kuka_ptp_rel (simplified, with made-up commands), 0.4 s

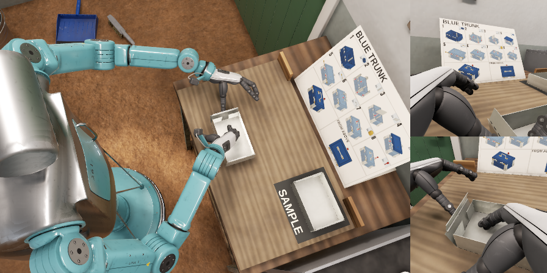R joints 34 12 -42 92 31 -62 64, 502 31 45, -15 66 -74, 97 -4 -23, 96, tips 15 -13 123, 21 103 125, 7 108 125. L joints 39 25 -37 72 81 -27 5, 612 92 68, 12 -77 -63, -97 4 -24, 96, tips 16 13 123, 21 -105 124, 4 -106 125. Torso joints 331. Base. Camera 332 -340 1220, 11 30 -95, 94 -33 0

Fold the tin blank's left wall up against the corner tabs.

R: PTP_REL {A1 -0.02, A2 0.02, A3 0.00, A4 0.06, A5 0.00, A6 -0.01, A7 0.01}
R: SET_middle({middle_x -3.1, middle_y -2.0, middle_z 0.2})
L: PTP_REL {A1 0.60, A2 0.39, A3 -0.94, A4 3.25, A5 -8.15, A6 -0.61, A7 8.64}
L: SET_thumb({thumb_x 1.1, thumb_y -0.1, thumb_z 0.5})
